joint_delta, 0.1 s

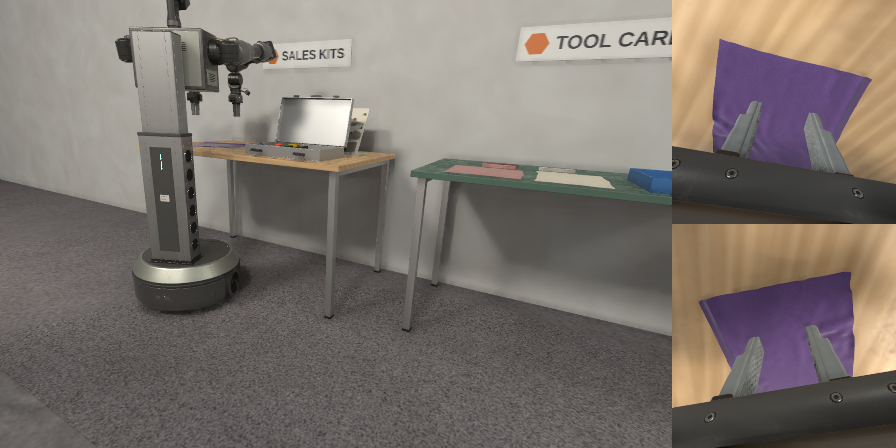R joints 102 18 -111 106 -71 7 87, 494 -134 1000, -1 0 -100, -100 0 1, 45. L joints 102 18 -111 106 -70 7 86, 496 135 999, 0 0 -100, 100 0 0, 46. Torso joints 805. Base. Camera -1816 -971 1007, 96 8 -28, 9 -100 4

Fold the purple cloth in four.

R490499495489505493490500 L489499495489505492490500 B500500500
